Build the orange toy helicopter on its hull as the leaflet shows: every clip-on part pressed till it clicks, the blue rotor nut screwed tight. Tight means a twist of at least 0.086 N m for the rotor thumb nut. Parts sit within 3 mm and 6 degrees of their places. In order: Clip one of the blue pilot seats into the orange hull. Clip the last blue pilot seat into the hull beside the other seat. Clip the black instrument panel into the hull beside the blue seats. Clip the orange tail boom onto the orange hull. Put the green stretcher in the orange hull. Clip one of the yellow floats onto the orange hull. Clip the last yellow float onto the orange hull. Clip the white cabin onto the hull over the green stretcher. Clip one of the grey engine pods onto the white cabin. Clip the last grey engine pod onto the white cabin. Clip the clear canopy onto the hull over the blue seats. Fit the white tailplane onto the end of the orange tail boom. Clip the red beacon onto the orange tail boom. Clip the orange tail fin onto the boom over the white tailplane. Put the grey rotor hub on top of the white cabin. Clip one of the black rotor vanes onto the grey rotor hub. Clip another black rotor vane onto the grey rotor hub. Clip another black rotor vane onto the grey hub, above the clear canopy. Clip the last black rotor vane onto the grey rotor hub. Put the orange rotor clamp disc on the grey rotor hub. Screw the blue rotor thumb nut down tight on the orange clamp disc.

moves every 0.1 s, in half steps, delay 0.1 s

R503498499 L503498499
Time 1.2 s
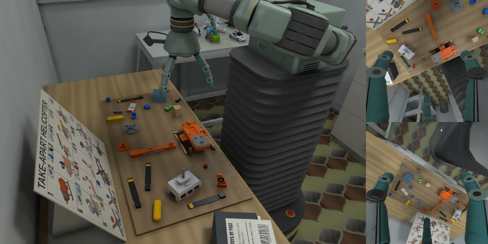C536 R509587520500600500540500408142t500418647i571541647m429541647e488552582 L498593427500600500460500592142t500582647i571459647m429459647e560546396

B503504499
B510515497
R502498497 L502500497 B519528494
B525536493
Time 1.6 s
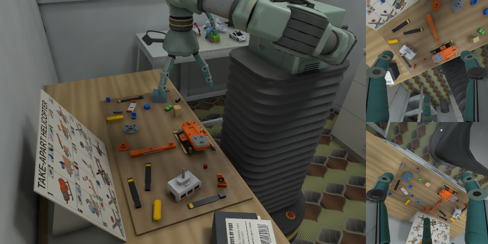C536 R508586516500600499539499408142t500418647i571541647m429541647e487552576 L496592423500600500461501592142t500582647i571459647m429459647e558546389

B527539493
B523534494
B516523495
B507510498
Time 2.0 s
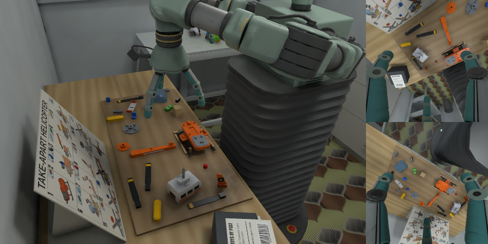C536 R503587496501600501537501407142t500418647i571541647m429541647e485552562 L490595402501600502462499593142t500582647i571459647m429459647e552546373

hold
hold
hold
hold
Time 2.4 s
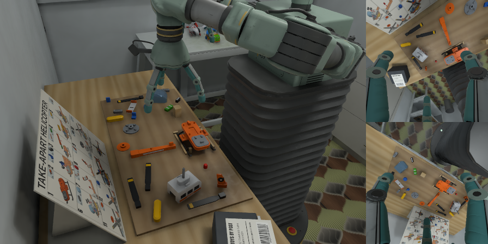C536 R504586501500600499537499407142t500418647i571541647m429541647e485552562 L491592407500600500463500593142t500582647i571459647m429459647e552546373

hold
hold
hold
hold
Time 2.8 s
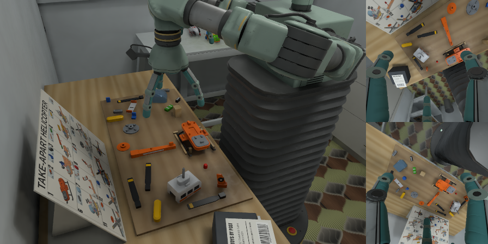C536 R504587498500600500537500407142t500418647i571541647m429541647e485552561 L490594404501600501462500593142t500582647i571459647m429459647e552546373

hold
hold
hold
R501500498t500501500i499500500m501500500 L504500498t500499500i499501500m501501500
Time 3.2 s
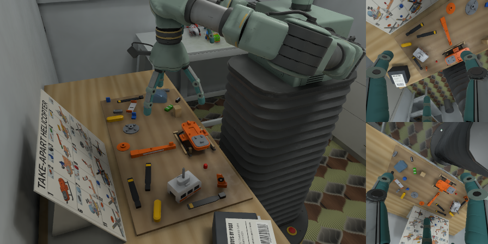C536 R504587499500600500537500407142t500418647i571541647m429541647e485552561 L490593405500600500462500593142t500582647i571459647m429459647e552546373

R494506501t500509500i492496500m508496500 L509502497500502500500t500491500i492505500m508505500
R484512506500498500500t500512500i490494500m510494500 L518506495500504500500t500488500i490506500m510506500
R475520510500496500500t500511500i491494500m509494500 L523510494500506500500t500489500i490505500m510505500
R467524510t500507499i491495499m509495499 L527514491500508500500t500492500i490505500m509505500
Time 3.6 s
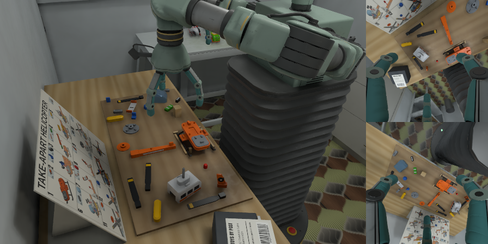C536 R501588499501600500538500407124t500430647i561535647m439535647e485553563 L492594405501600500464500593124t500570647i561465647m439465647e553547371

R460530510500496500500t500506500i491495500m509495500 L534518489500510500500t500494500i490505500m510505500
R454536513500496500500t500505500i491495500m509495500 L538522486500512500500t500495500i491506500m509506500
R446540513499494502500t500506500i490494500m510494500 L544524483500512500500t500495500i491506500m509506500
R442544515499494502500t500507500i490494500m510494500 L544526483500514500500t500493500i490506500m510506500
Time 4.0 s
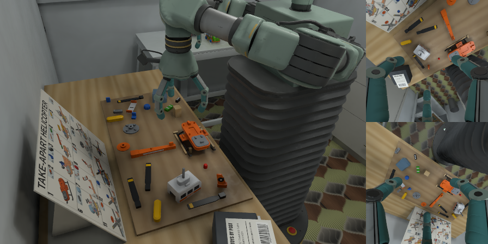C536 R494594501501600500540499408102t500438647i549529647m451529647e486557567 L498598402500600500470500595102t500562647i549472647m451472647e557549367

R440546516499494502500t500508500i490494500m510494500 L550528482500514500500t500492500i490506500m510505500
R437548516502494501500t500508500i490494500m510494500 L551532481500516500500t500491500i490506500m510506500
R437548516502492501500t500508500i490494500m510494500 L554532480500516500500t500492500i490506500m510506500
R437548516t500508500i490494500m510494500 L554534480500516500500t500492500i489506500m510506500
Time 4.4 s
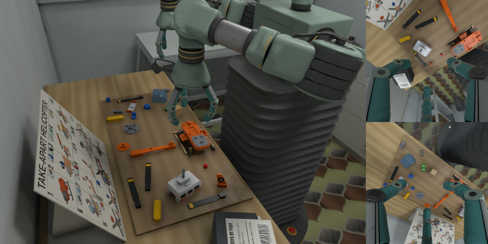C536 R483602504501600500544500410076t500448647i537521647m463521647e487561571 L505603399500600500478500598076t500552647i537479647m463479647e564553361

R436548518499494502500t500509500i489494500m511494500 L555532478500516500500t500491500i489506500m511506500
R436548518499494502500t500512500i489494500m511494500 L556534479500516500500t500488500i490506500m511506500
R436548518499492502500t500512500i489494500m511494500 L556534479500516500500t500488500i495503500m505503500
R437548516t500512500i489494500m511494500 L555534481500518500500t500487500i496502500m504502500
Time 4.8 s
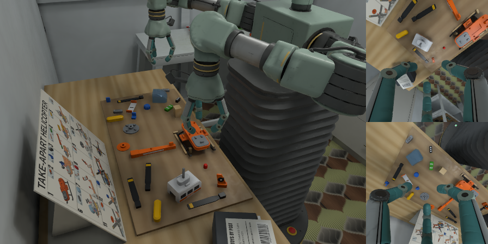C536 R472611506501600500547499412047t500461647i524514647m476514647e487566574 L514609396500600500487500599049t500538647i526485647m474485647e572557356

R437548516502492501500t500512500i495497500m505497500 L554532480500516500500t500496499i497501499m503501499
R437548516t500512500i495497500m505497500 L554532480500516500500t500494498i490506497m511506497
R437548516499492502500t500513500 L554532480500516500500t500496500i499500500m501501500
R436548518499494502500t500503499i494496498m506496498 L554534480500516500500t500495499i495503498m505503498
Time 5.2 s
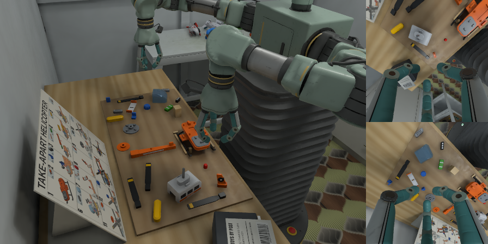C536 R462619509501600500550500414026t500477647i517510647m483510647e487569574 L523615392500600500497500600034t500530646i519489646m481489646e580560351

R436548518499494502500t500508496i486492493m514492493 L554534480500516500500t500489497i490506495m510506495
R436548518501494503500t500503499i497498498m503498498 L554534480500518500500t500499501i503498501m497498501
R437548516502492501500t500508498i494497497m506497497 L555532478500518500500
R437548516500492500500t500510496i491495495m509495495 L556532479500516500500t500504502
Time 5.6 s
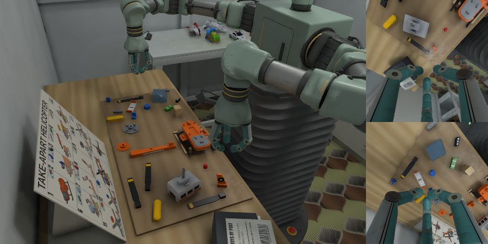C536 R451627512500600500554500416009t500484645i509505643m491505643e486573573 L531621389500600500506500600032t500526646i520488646m480489646e589564348

R437548516500492500500t500499502i506504503m494504503 L553530482500516500500i504498501m496498501
R436548518499494502500 L547530483500514500500
R436548518501494503500 L544528483500514500500
R436548518501494503500 L540526486500512500500
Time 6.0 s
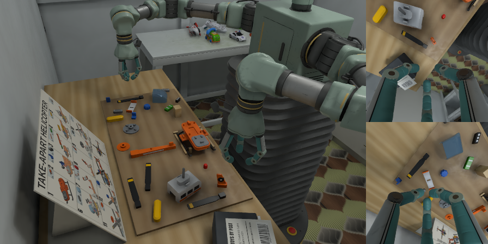C536 R440636515501600500557500418017t500483646i514508646m486508646e484577569 L539626385500600500515500599038t500527647i523486647m477487647e598567346

R436548518501494503500t500499500 L534524489500510500500
R437548516499494502500 L523524494
R436548518499494502500 L515522495500504500500
R439548517499494502500 L511520498
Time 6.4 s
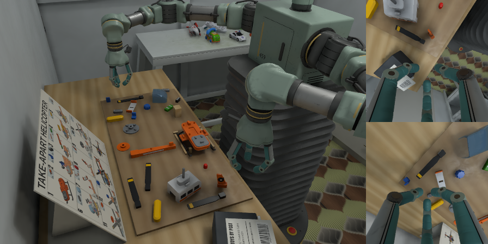C536 R429644517501600500560500420019t500482646i515509646m485509646e482581563 L543631384500600500519500598038t500527647i523486647m477487647e602570345

R441544517502494501500 L508512498500502500500
R448542514502494501500 L507506500
R456536512501494503500
R466534511
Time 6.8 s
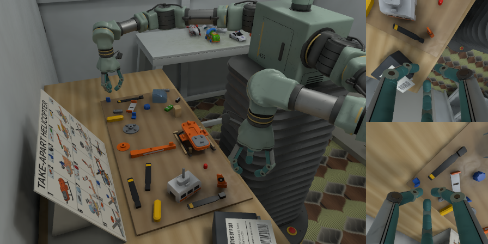C536 R420652520501600501563500422019t500482646i515509646m485509646e480585555 L544633383500600500520500598038t500527647i523486647m477487647e604571345

R476532508
R484528506500498500500
R493520503
hold
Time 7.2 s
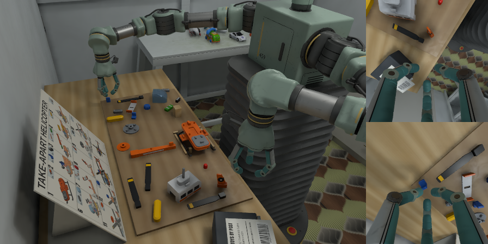C536 R416657521501600500564500423019t500482646i515509646m485509646e480588549 L544633383500600500520500598038t500527647i523486647m477487647e604571345

hold
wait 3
R503496502
R505494503 L502496501
hold
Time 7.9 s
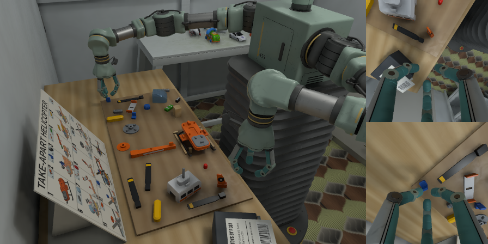C536 R416657521500600501564500423019t500482646i515509646m485509646e480588549 L544633383500600500520500598038t500527647i523486647m477487647e604571345

hold
L503496502
R504496501
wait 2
R504500505499496502500
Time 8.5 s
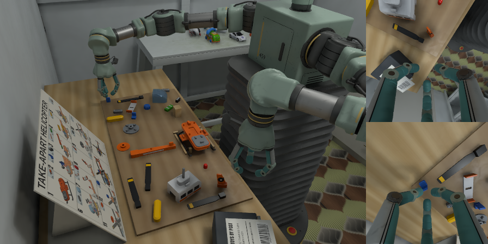C536 R416657521500600501564500423019t500482646i515509646m485509646e480588550 L544632383500600500520500598038t500527647i523486647m477487647e604571345

R506504509499494502500
R506514509
R506524506
R503528502
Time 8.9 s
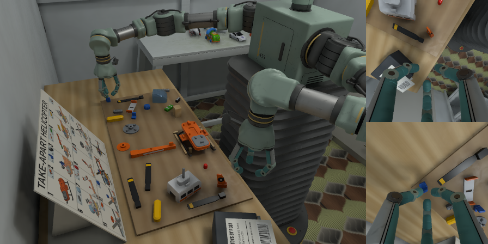C536 R416659522500600500566500425019t500482646i515509646m485509646e480589551 L544632383500600500520500598038t500527647i523486647m477487647e604571345

R503526499
R504516501
hold
R503500502
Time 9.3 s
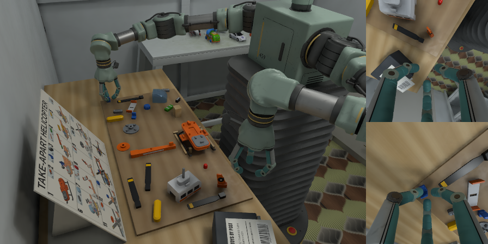C536 R416663522500600500566500425019t500482646i515509646m485509646e480591550 L544632383500600500520500598038t500527647i523486647m477487647e604571345

hold
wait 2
Rt500505500i497498500m503498500
hold
Rt500505500i496498500m504498500
